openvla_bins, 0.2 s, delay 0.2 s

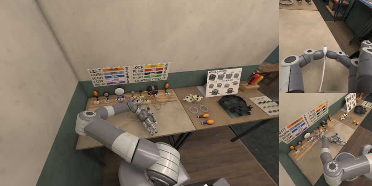R 139 261 912, 82 55 14, -24 56 -79, 4, tips 0 -16 158, 30 106 172, 0 11 161, -30 98 176. Base. Camera 887, 0 -71 -71

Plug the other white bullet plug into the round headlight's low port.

123 116 124 132 127 139 0 128 128 128 128 128 128 128 128 128 128 128 128 128 128 128
